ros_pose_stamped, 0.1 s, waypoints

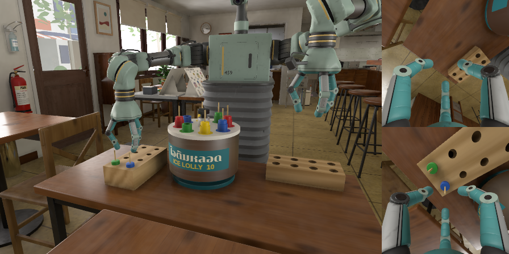R 582 -302 865, 0 0 -100, -36 93 0, 56, tips 0 -36 146, 32 18 146, -31 18 146. L 580 240 1008, 0 0 -100, -39 -92 0, 56, tips 0 36 147, 31 -18 147, -31 -18 147. Base. Camera 1276 108 1129, -93 -26 -25, -27 96 -1
right_pose: {position: {x: 0.5823, y: -0.3019, z: 0.8650}, orientation: {x: 0.184, y: -0.983, z: -0.002, w: 0.002}}
right_gripper: {position: 0.0564}
right_thumb: {thumb_x: 0.0000, thumb_y: -0.0360, thumb_z: 0.1462}
right_index: {index_x: 0.0317, index_y: 0.0183, index_z: 0.1462}
right_middle: {middle_x: -0.0311, middle_y: 0.0180, middle_z: 0.1463}
left_pose: {position: {x: 0.5797, y: 0.2396, z: 1.0082}, orientation: {x: 0.980, y: -0.199, z: -0.001, w: 0.001}}
left_gripper: {position: 0.0562}
left_thumb: {thumb_x: 0.0000, thumb_y: 0.0362, thumb_z: 0.1466}
left_index: {index_x: 0.0315, index_y: -0.0180, index_z: 0.1466}
left_middle: {middle_x: -0.0311, middle_y: -0.0178, middle_z: 0.1467}
base: {forward: 0.0000, left: 0.0000, turn_left: 0.000}

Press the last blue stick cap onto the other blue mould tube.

right_pose: {position: {x: 0.5820, y: -0.3005, z: 0.8587}, orientation: {x: 0.183, y: -0.983, z: -0.001, w: 0.000}}
right_gripper: {position: 0.0559}
right_thumb: {thumb_x: 0.0000, thumb_y: -0.0362, thumb_z: 0.1461}
right_index: {index_x: 0.0310, index_y: 0.0180, index_z: 0.1461}
right_middle: {middle_x: -0.0311, middle_y: 0.0182, middle_z: 0.1460}
left_pose: {position: {x: 0.5799, y: 0.2403, z: 1.0078}, orientation: {x: 0.980, y: -0.199, z: -0.001, w: 0.001}}
left_gripper: {position: 0.0555}
left_thumb: {thumb_x: 0.0000, thumb_y: 0.0360, thumb_z: 0.1469}
left_index: {index_x: 0.0311, index_y: -0.0176, index_z: 0.1466}
left_middle: {middle_x: -0.0306, middle_y: -0.0179, middle_z: 0.1467}
base: {forward: 0.0006, left: 0.0002, turn_left: 0.000}
